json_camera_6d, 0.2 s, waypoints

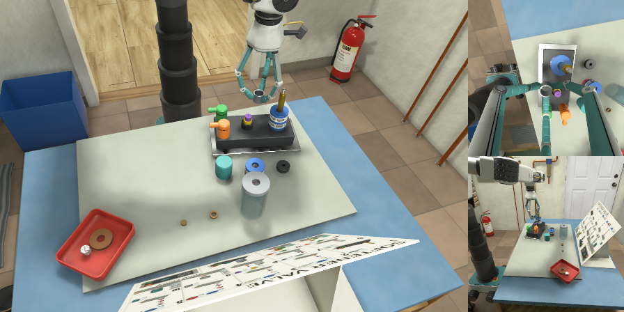R 64 -158 859, -4 65 76, -36 70 -62, 24, tips 0 -19 199, 16 9 199, -15 9 199. Base. Camera 1484, 5 -65 -76
{"arm": {"position": [0.064, -0.158, 0.859], "rotation": [0.931, 0.301, -0.205, -0.362, 0.699, -0.616], "gripper": 0.024, "thumb": [0.000, -0.019, 0.199], "index": [0.016, 0.009, 0.199], "middle": [-0.015, 0.009, 0.199]}, "base": [0.000, 0.000, 0.000]}

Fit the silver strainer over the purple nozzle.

{"arm": {"position": [0.063, -0.155, 0.862], "rotation": [0.929, 0.305, -0.210, -0.368, 0.698, -0.614], "gripper": 0.009, "thumb": [0.000, -0.013, 0.197], "index": [0.008, 0.005, 0.196], "middle": [-0.007, 0.004, 0.196]}, "base": [0.000, 0.000, 0.000]}
